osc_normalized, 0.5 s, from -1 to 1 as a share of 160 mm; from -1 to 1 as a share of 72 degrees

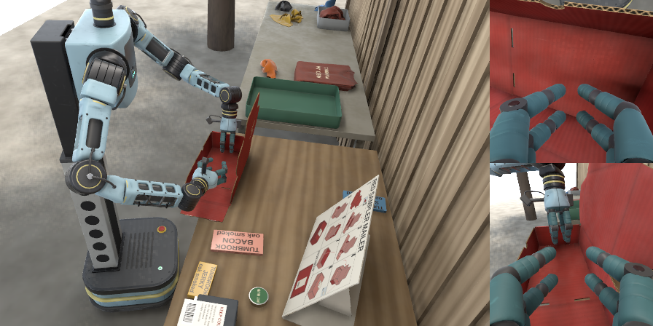R 390 -197 917, 46 87 -18, 88 -47 0, 33, tips 19 -25 131, 19 24 131, -19 25 131, -19 -25 131. L 451 -9 857, -6 -29 -95, 18 94 -30, 13, tips 18 15 131, 19 -14 131, -19 -14 131, -19 14 131. Base. Camera 295 -1238 1770, 15 77 -62, 99 -14 6

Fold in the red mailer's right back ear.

[0.188, -0.381, -0.348, -0.151, 0.082, -0.013, 0.42, 0.000, 0.000, 0.000, 0.000, 0.000, 0.000, 0.000, 0.000, 0.000, 0.000, 0.000, 0.000, -0.001, -0.007, -0.282, 0.000, 0.000, -0.004, 0.75, 0.000, 0.000, 0.000, 0.000, 0.000, 0.000, 0.000, 0.000, 0.000, 0.000, 0.000, 0.000, 0.000, 0.000, 0.000]
